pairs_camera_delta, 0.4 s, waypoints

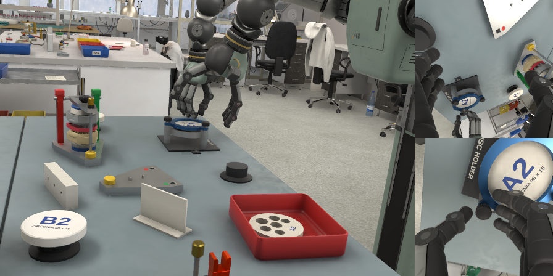R -37 -80 1358, -8 96 27, -73 13 -67, 30, tips 0 -25 145, 23 20 146, 0 23 147, -23 20 146. L -10 -74 1013, -46 79 40, -89 -39 -25, 112, tips 0 66 145, 23 -64 147, 0 -64 147, -23 -64 146. Base. Camera 1241, 8 -96 -27

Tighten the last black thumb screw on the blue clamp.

R: position x=+1 y=-1 z=+0 rotation rx=+4.4 ry=-51.5 rz=-14.7 grip=-1 thumb thumb_x=+0 thumb_y=-1 thumb_z=+0 index index_x=+0 index_y=+2 index_z=+0 middle middle_x=+0 middle_y=-1 middle_z=+0 ring ring_x=+0 ring_y=+2 ring_z=+0 | L: position x=+0 y=+0 z=+0 grip=+1 thumb thumb_x=+0 thumb_y=+0 thumb_z=+0 index index_x=+0 index_y=+0 index_z=+0 middle middle_x=+0 middle_y=-1 middle_z=+0 ring ring_x=+0 ring_y=+0 ring_z=+0 | base forward=+0 left=+0 turn_left=+0.0
